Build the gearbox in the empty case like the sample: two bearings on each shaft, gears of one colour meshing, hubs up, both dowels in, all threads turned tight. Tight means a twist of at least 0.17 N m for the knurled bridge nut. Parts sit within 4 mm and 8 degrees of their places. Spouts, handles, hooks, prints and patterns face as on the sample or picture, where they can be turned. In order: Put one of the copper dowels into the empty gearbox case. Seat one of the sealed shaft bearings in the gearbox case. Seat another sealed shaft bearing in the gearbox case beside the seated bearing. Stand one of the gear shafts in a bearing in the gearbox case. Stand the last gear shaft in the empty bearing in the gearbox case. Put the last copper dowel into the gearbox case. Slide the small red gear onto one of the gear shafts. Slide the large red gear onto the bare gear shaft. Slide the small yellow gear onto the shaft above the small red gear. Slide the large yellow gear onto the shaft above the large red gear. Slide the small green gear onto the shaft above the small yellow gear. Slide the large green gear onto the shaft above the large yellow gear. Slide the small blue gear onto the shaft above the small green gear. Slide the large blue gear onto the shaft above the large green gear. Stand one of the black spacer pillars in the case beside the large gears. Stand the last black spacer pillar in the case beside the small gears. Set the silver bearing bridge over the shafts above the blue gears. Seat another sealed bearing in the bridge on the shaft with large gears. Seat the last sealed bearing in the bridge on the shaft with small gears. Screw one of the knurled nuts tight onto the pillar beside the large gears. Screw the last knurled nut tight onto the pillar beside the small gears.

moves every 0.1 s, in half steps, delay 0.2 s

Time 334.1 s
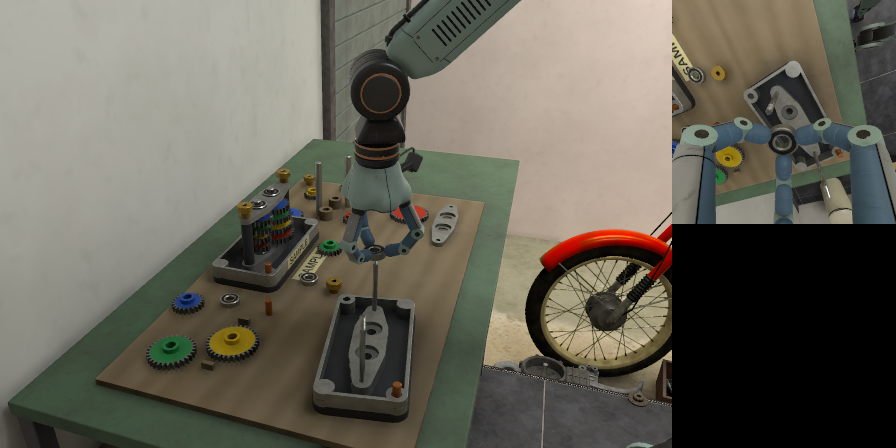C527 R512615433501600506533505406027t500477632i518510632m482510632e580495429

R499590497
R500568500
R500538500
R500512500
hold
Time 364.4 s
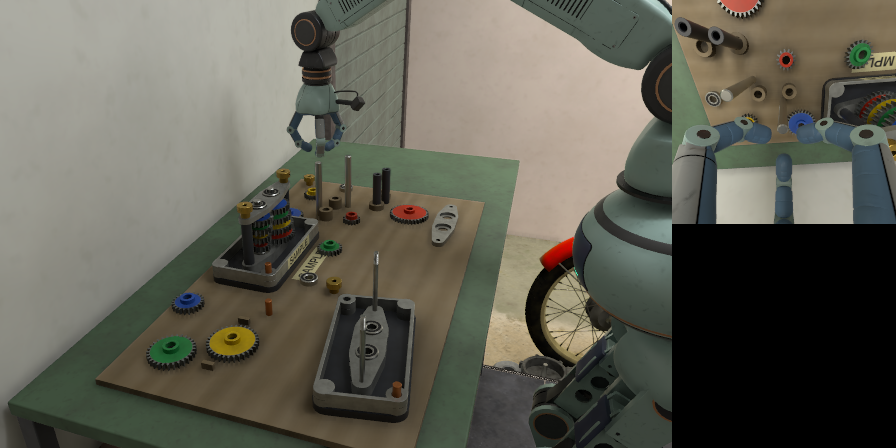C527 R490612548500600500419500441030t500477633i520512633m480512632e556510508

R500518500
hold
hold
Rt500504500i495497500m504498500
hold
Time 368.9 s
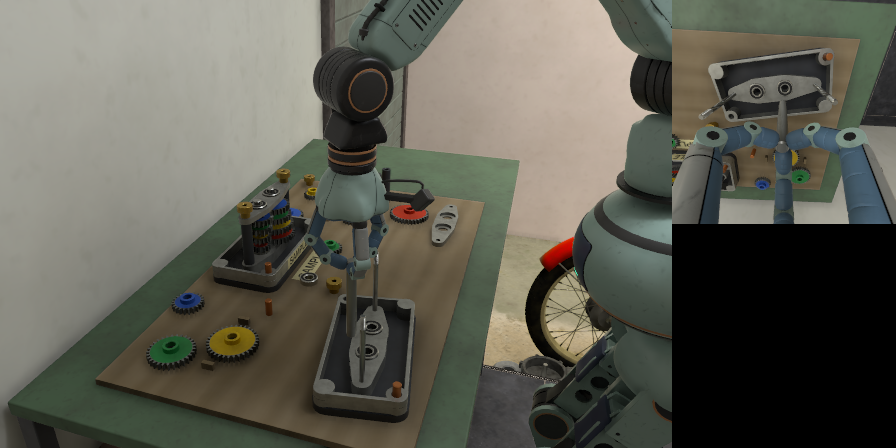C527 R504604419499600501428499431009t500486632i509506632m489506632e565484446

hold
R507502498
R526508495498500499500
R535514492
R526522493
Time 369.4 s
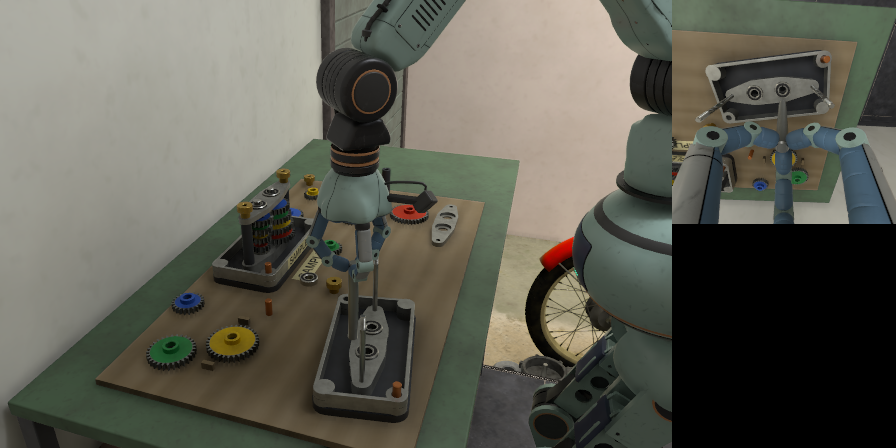C527 R506605418499600499428499431009t500486632i509506632m489506632e566484446

R510526495i489491490
R503522499
R502514501
R501508503
R500506500501500498500
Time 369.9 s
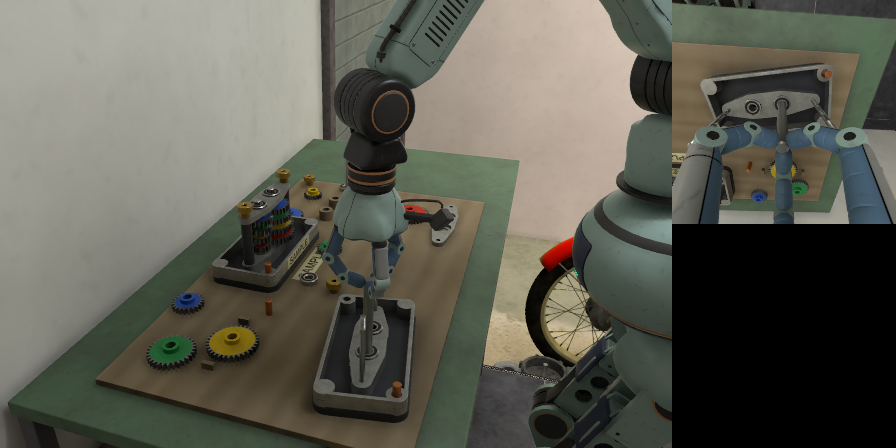C527 R510610417499600499428498431009t500486632i510505632m489506631e565485444

R500506500
hold
R502508501t500513491i484489485m515490487
R502516501t500518486i477485477m522487479
R502522501t500519485i477485476m522486478
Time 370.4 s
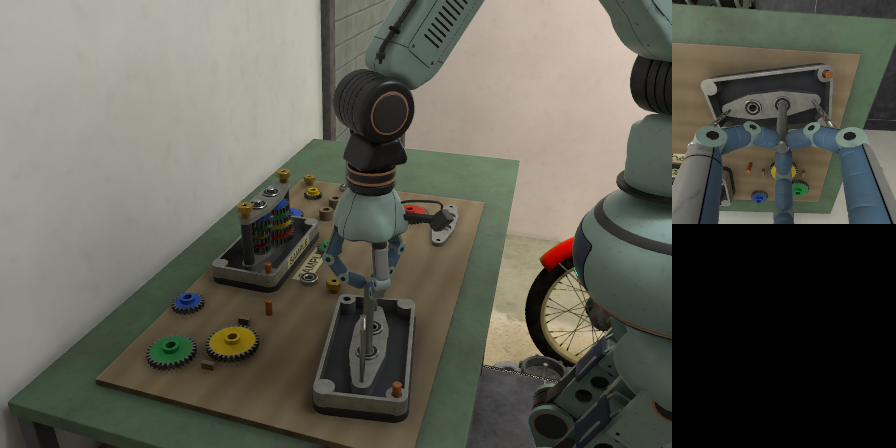C527 R510610417499600499428499431009t500486632i510505632m489506631e565485444

R499526502t500519486
R499530502
R500530500
R502528501
R502528501
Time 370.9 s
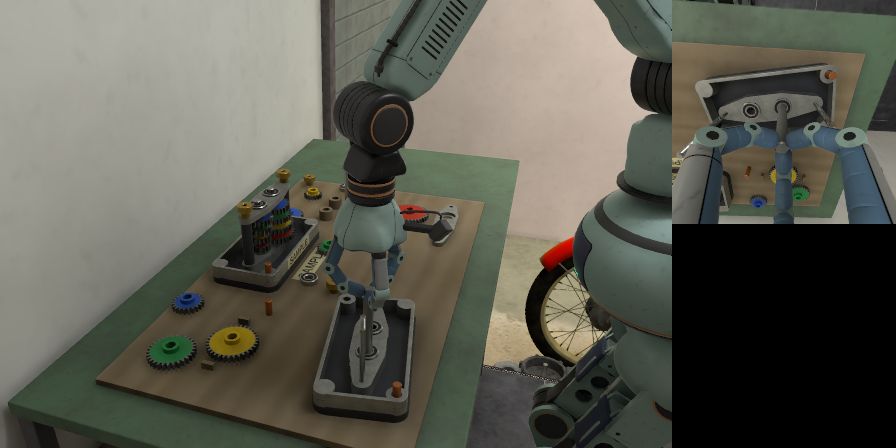C527 R510615417499600499428499431009t500486631i510505632m489506631e563487443

R502530501i476486476m523487478
hold
hold
hold
hold
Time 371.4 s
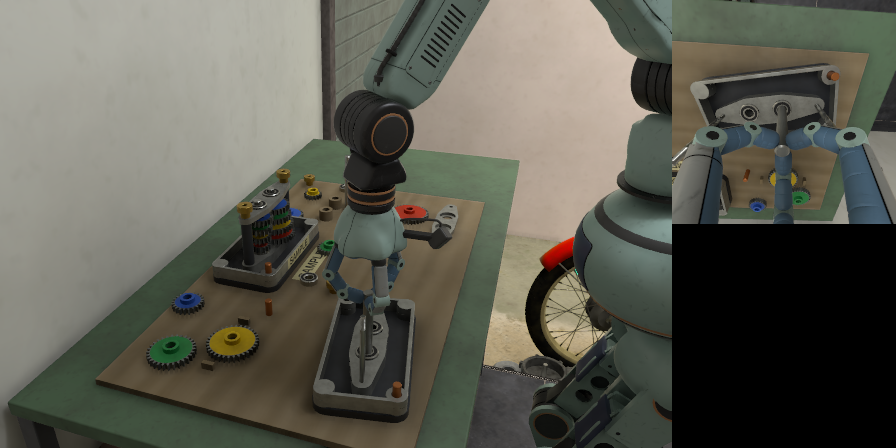C527 R510616417499600499428499431009t500486631i510505631m489506631e562488443

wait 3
R502512501t500510494i486492490m514492490
R502502501t500499500i499500500m501500500
R501500503t500498500i501501500m499501500
R499496502t500496500i504502500m497502500
R499474502t500492500i509505500m493504500
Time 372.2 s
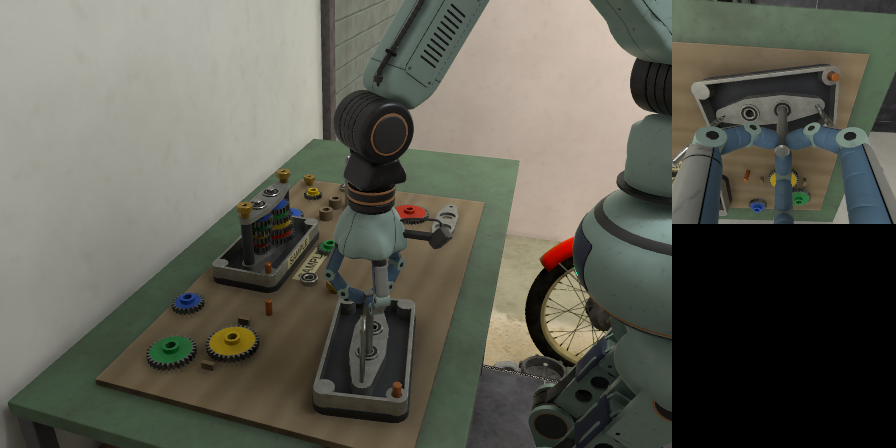C527 R510616417499600499428499431011t500485631i510506632m488506631e562488443

R501450509t500492501i510506501m492505501
R500446539t500496501i506504501m495503501
R499456570500502500500
R498468594
R498480606500504500500
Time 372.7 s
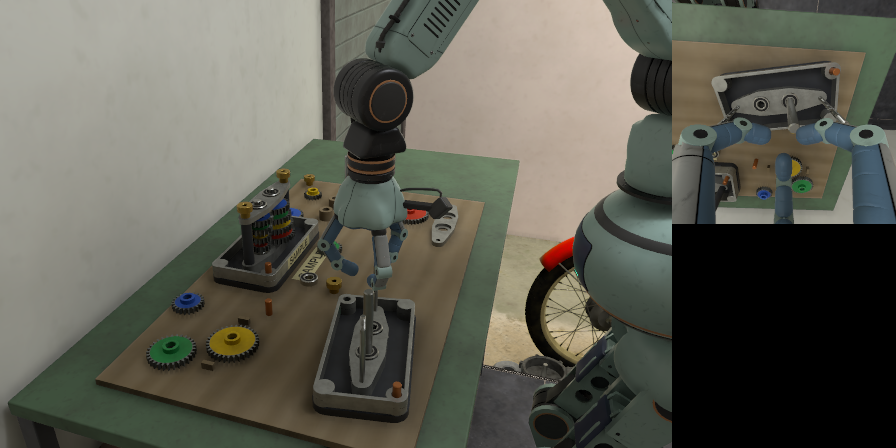C527 R510605426499600499427499431029t500477632i519511632m481511632e568481449

R496490610
R498494613501504498500
R498498611
R498500611502502501500
R498502613502504501500
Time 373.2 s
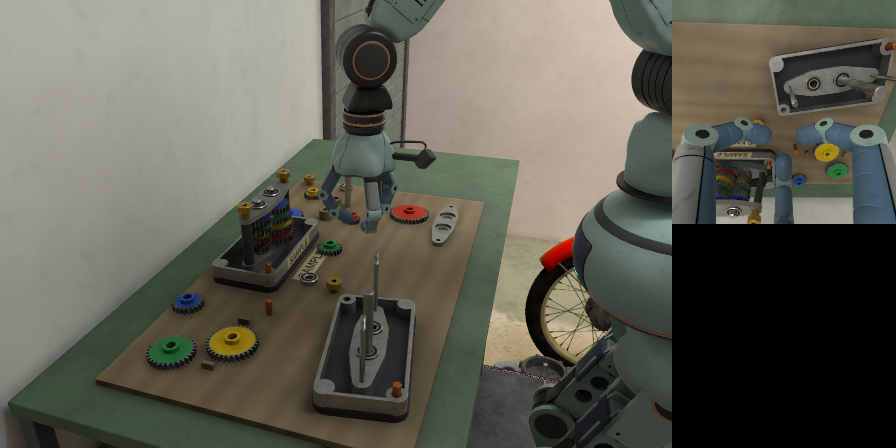C527 R509602456500600499425499433029t500477632i519511632m481511632e570477464

R496504610
R496506610502504501500
R498506611
R498506611501502498500
R496506612501504498500
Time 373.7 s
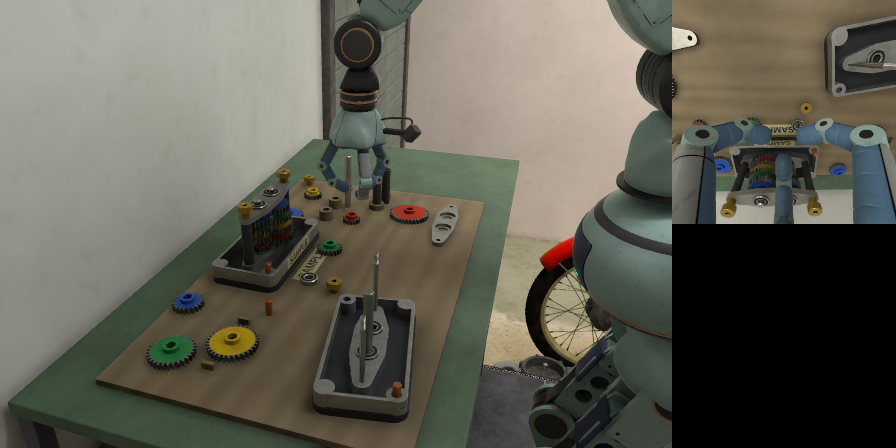C527 R508603487499600499423499436029t500477632i519511632m481511632e570479477

R496506612
R498508611502504501500
R499508609
R498506611502502501500
R496506610502504501500
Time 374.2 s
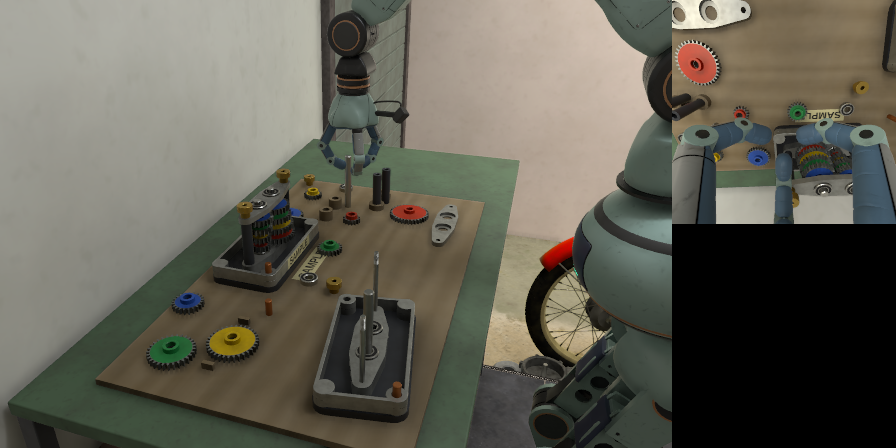C527 R507605518500600499422499438029t500477632i519511632m481511632e567485492

R496506612
R496506610502504501500
R498506606
R499506592
R498506572500502500500
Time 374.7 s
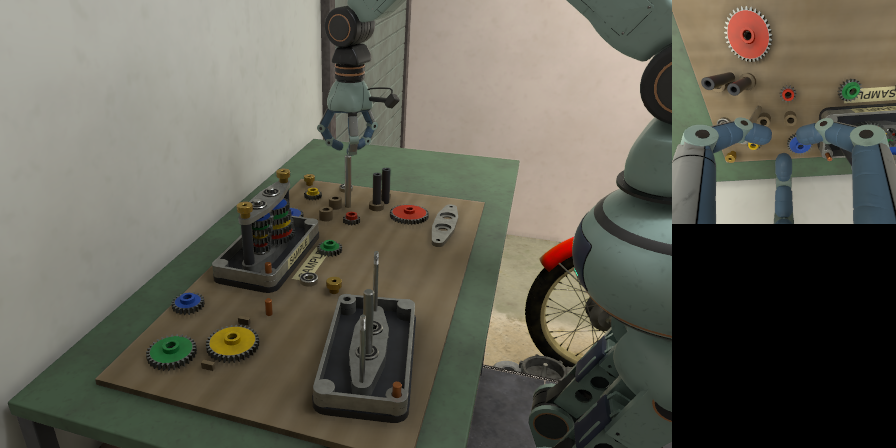C527 R506606548499600499420499440029t500477632i519511632m481511632e566495507

R498502540
R500500511
hold
hold
R498526499503500499500
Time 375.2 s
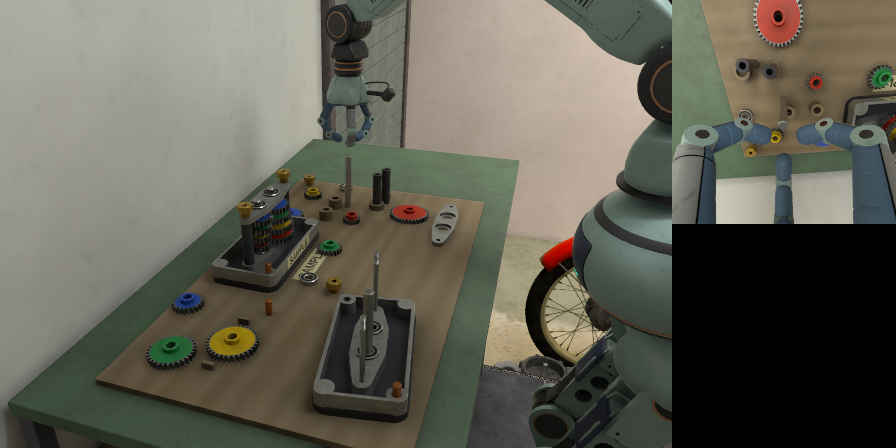C527 R506607558499600499419499441029t500477632i519511632m481511632e565500512

R497548501504500500500
R497550501
R500540500
R500522500
R500508500
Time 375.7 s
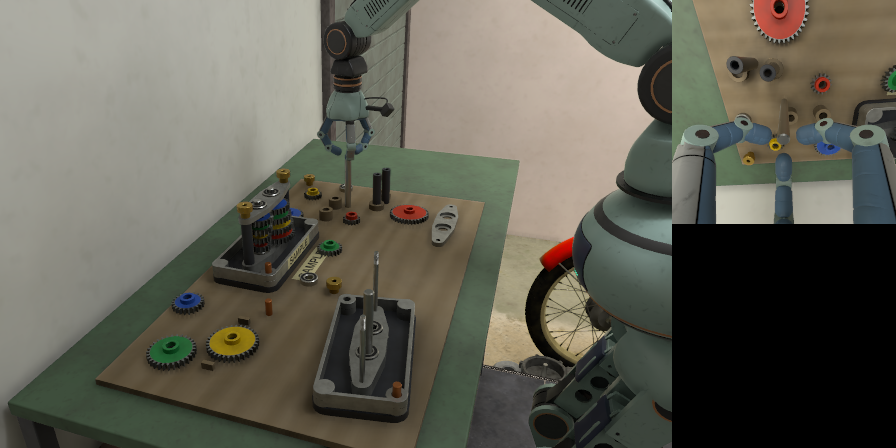C527 R506617558500600501419500441029t500477632i519511632m481511632e563505513

hold
hold
Rt500506500i496497500m504498500
hold
hold
Rt500503500i496498500m504498500
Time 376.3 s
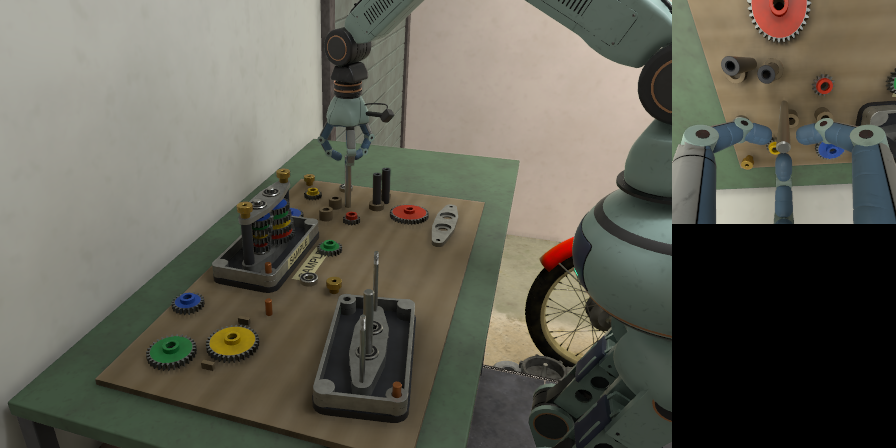C527 R506618558499600501419500441024t500480632i518510632m482510632e562505513

Rt500503500i496498500m504498500
Rt500503500i496498500
Rt500504500i496498500m504498500
Rt500504500i496498500m504498500
Rt500500499i498499498m502499499
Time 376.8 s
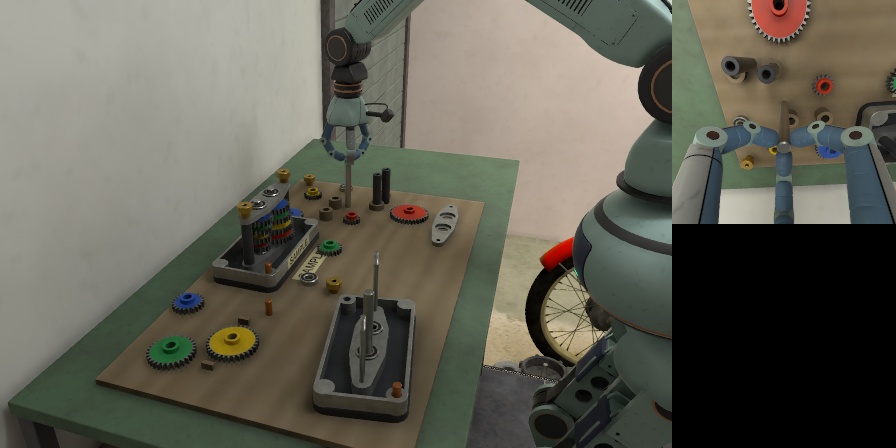C527 R506618558499600501419500441013t500486632i513507633m487507632e562505513

Rt500504497i493496495m506496495
Rt500507494i489493490m511493491
Rt500509494i487493490m512493490
R500496500i488493491
R501486498m511494491
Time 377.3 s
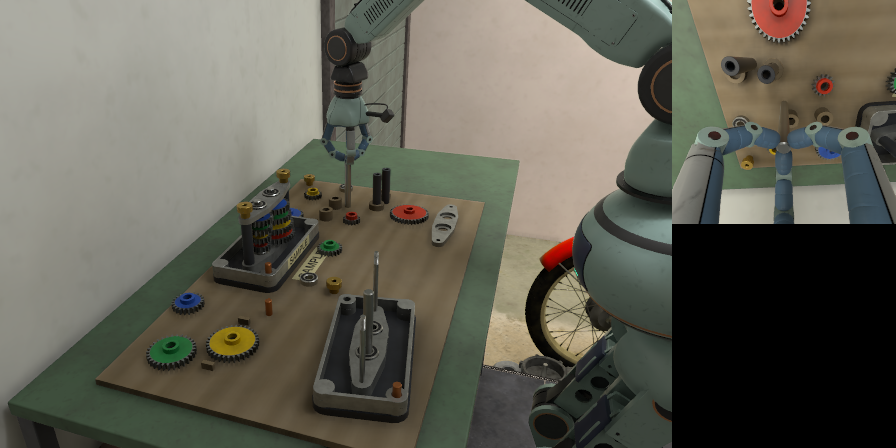C527 R506618558500600501419500441009t500487632i511506632m489506632e562505513

R501474492
R501460470
R499448448
R500452423500498500500
R500462404500496500500
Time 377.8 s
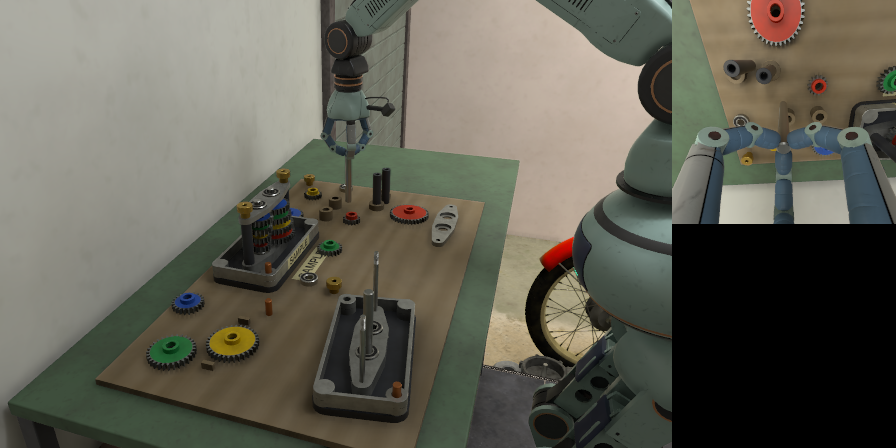C527 R506611554499600501419500441009t500487632i511506632m489506631e565498509

R500472393
R500480389498496499500
R501488391498496499500
R502492389498496499500
R500496389498496499500
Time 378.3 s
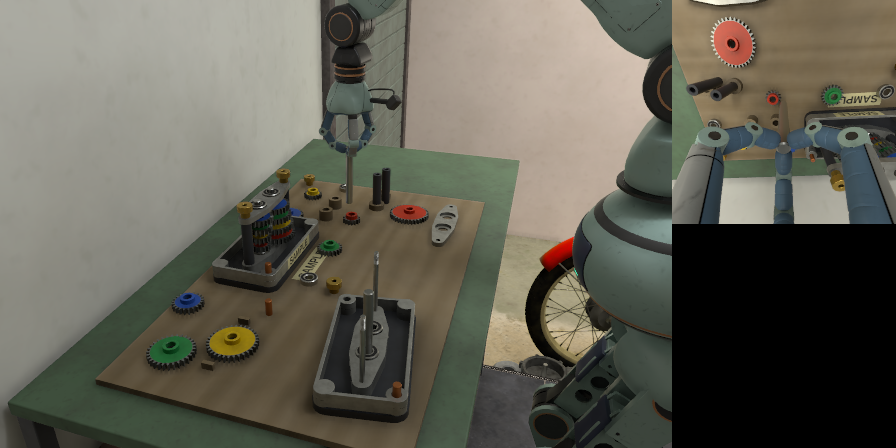C527 R506603526499600501421500439009t500487632i511506632m489506631e568485493

R500498389500496500500
R500500389500496500500
R500500389
R499502390498496499500
R501502391
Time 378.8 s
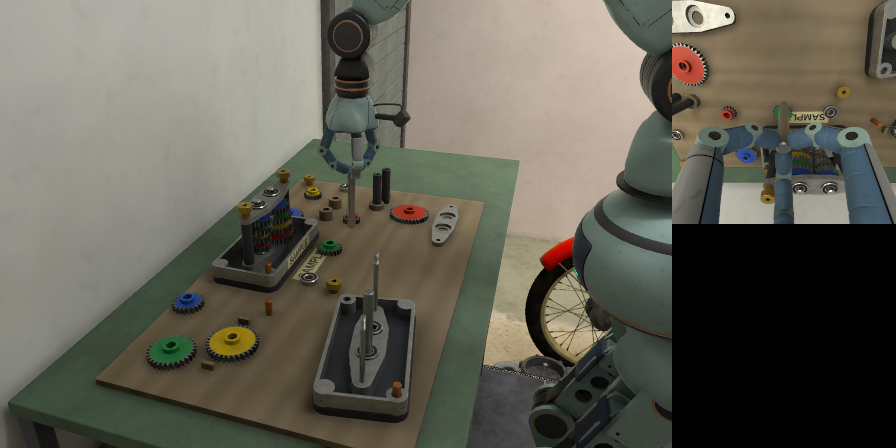C527 R506603495499600502423500436009t500487632i511506632m489506631e569480479

R502502389498496499500
R500502389
R500502389500496500500
R499502390500496500500
R499502390497496501500
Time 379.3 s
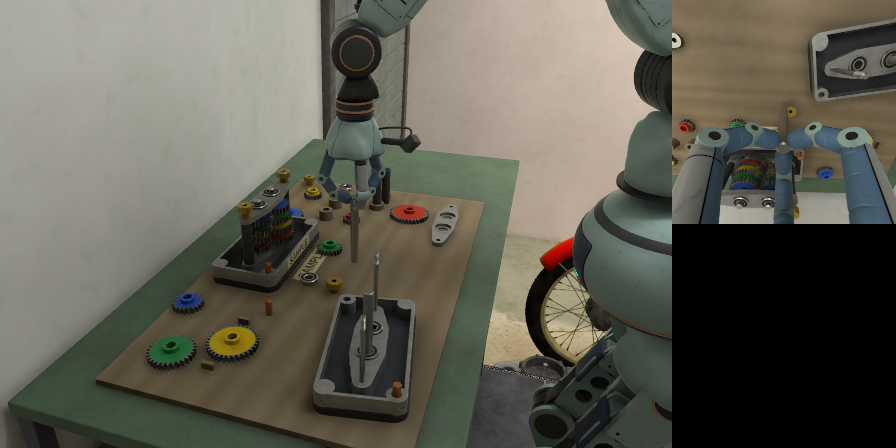C527 R507603464499600502425501434009t500487632i511506632m489506631e568479465

R500502395497496501500
R501502408
R501502430498498499500
R500500461
hold
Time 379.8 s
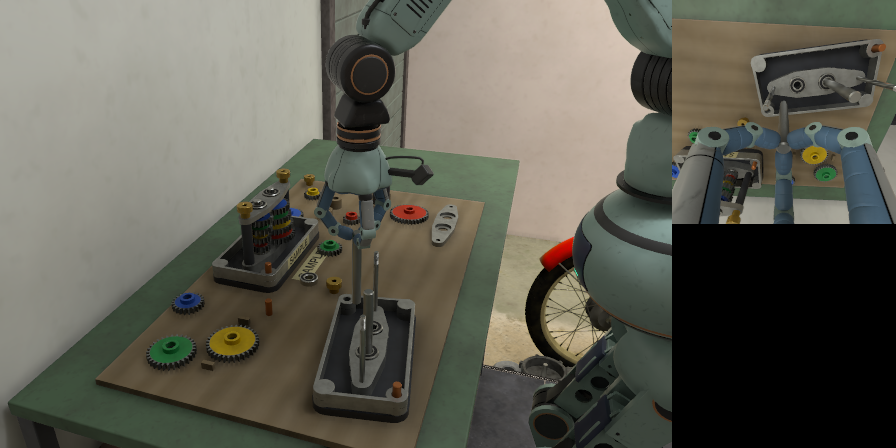C527 R507604437499600501427500431009t500487632i511506632m489506631e567481453

R500498500500500500500
hold
hold
R519506496497500501500
R534514494496498500500
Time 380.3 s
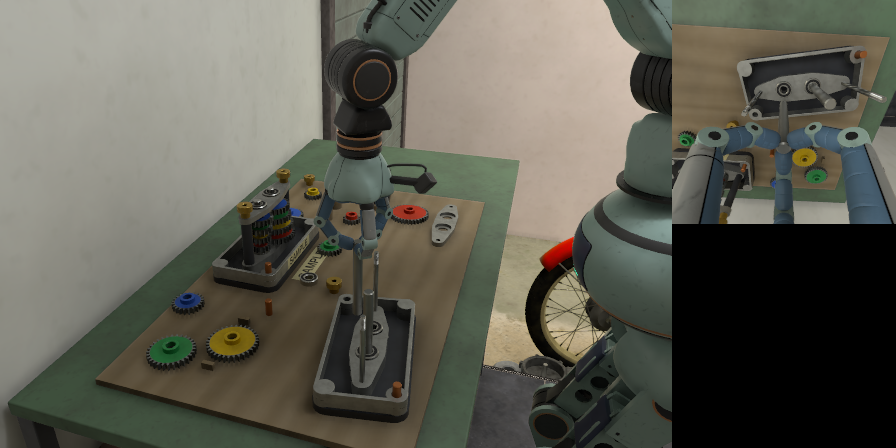C527 R507604433499600501428500431009t500487632i511506632m489506631e567481452

R527518496
R513522499
R504522500
R500516500
R500508500
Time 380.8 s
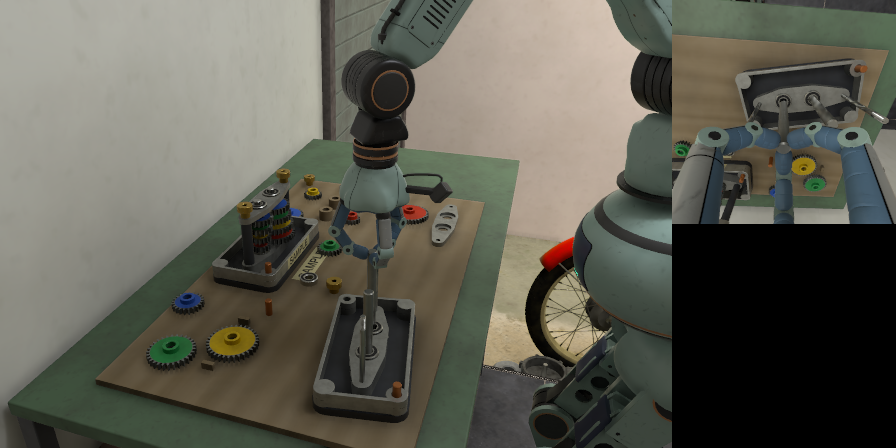C527 R512609432499600499428499430009t500487632i511506632m489506631e567481452

Ri489492491m511494492
hold
hold
R500512500t500513491i483489485m517491486
R500520500t500517487i478486478m522488479
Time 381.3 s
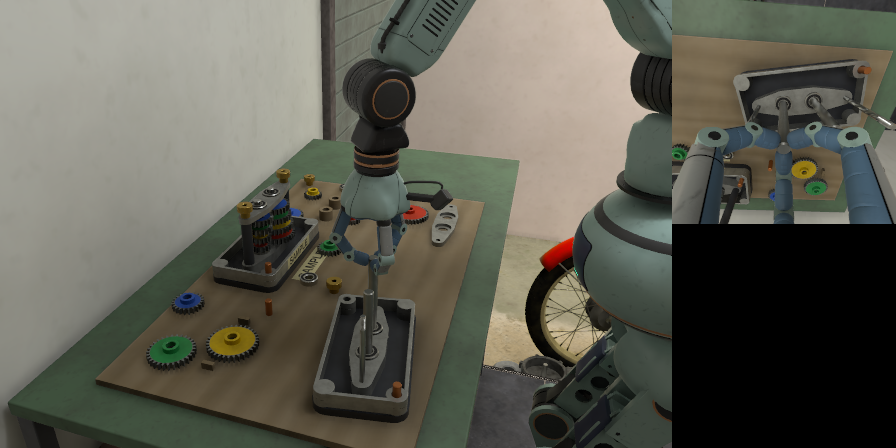C527 R512610432499600499428499430009t500487631i511506632m489506631e567482452

R500524500t500518486i477486477m523487478
R500526500
R500528500
R499528502
R501530503
